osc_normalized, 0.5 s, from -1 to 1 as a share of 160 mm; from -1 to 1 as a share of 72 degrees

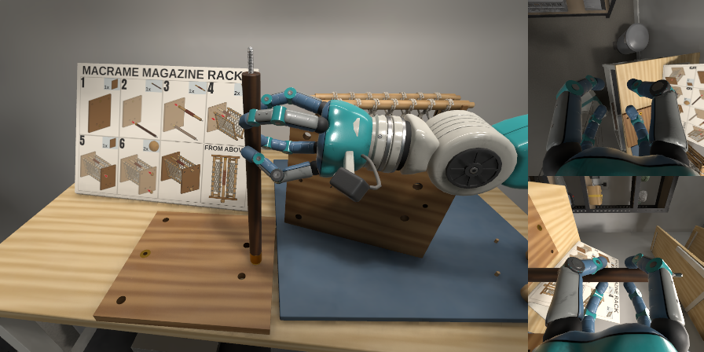R 436 -93 254, 51 86 -1, 62 -36 70, 38, tips 0 -26 123, 25 0 123, 0 25 123, -26 0 123. L 422 414 319, 34 10 -93, 89 28 36, 46, tips 0 29 123, 30 0 123, 0 -30 123, -30 0 123. Base. Head -16 34. Camera 161 -24 381, 80 -23 -56, -28 -96 0

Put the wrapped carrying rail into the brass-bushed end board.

[-0.069, -0.161, 0.023, 0.023, 0.030, -0.003, 0.20, 0.000, -0.037, 0.000, 0.039, 0.000, -0.001, 0.000, 0.041, 0.002, -0.040, 0.000, -0.004, 0.000, 0.000, 0.000, 0.000, 0.000, 0.000, 0.27, 0.000, 0.000, 0.000, 0.000, 0.000, 0.000, 0.000, 0.000, 0.000, 0.000, 0.000, 0.000, 0.000, 0.000, 0.000, 0.000, 0.000]
